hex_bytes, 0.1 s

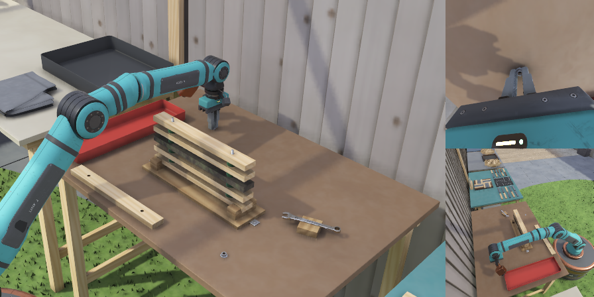R -5 1036 1908, 0 100 0, -71 0 -70, 12. Camera 1052, 2 51 86, 100 -3 0

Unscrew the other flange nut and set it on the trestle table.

800800800800800800C51
